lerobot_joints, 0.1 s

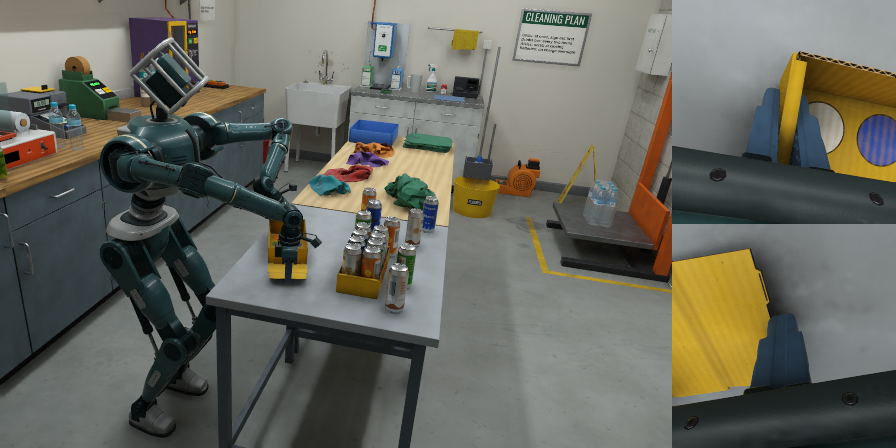R joints 97 20 -124 65 -70 65 16, 573 -169 847, 0 -2 -100, 39 -92 2, 0. L joints 95 41 -126 123 -142 78 121, 454 211 853, 57 25 -78, 38 -92 -1, 9. Torso joints 377. Base. Camera 1101 -1555 1659, -25 89 -39, 95 29 7
{"right_j1.pos": 96.9, "right_j2.pos": 19.8, "right_j3.pos": -124.4, "right_j4.pos": 64.7, "right_j5.pos": -69.6, "right_j6.pos": 65.3, "right_j7.pos": 15.7, "right_grip.pos": 0, "left_j1.pos": 95.5, "left_j2.pos": 40.6, "left_j3.pos": -125.7, "left_j4.pos": 123.4, "left_j5.pos": -142.5, "left_j6.pos": 78.2, "left_j7.pos": 121.3, "left_grip.pos": 8, "t1.pos": 376.9, "forward.pos": 0.0, "left.pos": 0.0, "turn_left.pos": 0.0}

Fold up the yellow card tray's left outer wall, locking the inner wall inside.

{"right_j1.pos": 98.4, "right_j2.pos": 19.2, "right_j3.pos": -123.6, "right_j4.pos": 65.8, "right_j5.pos": -68.6, "right_j6.pos": 66.7, "right_j7.pos": 16.8, "right_grip.pos": 0, "left_j1.pos": 94.0, "left_j2.pos": 40.1, "left_j3.pos": -126.8, "left_j4.pos": 122.7, "left_j5.pos": -144.6, "left_j6.pos": 78.1, "left_j7.pos": 122.5, "left_grip.pos": 7, "t1.pos": 376.0, "forward.pos": 0.0, "left.pos": 0.1, "turn_left.pos": 0.0}
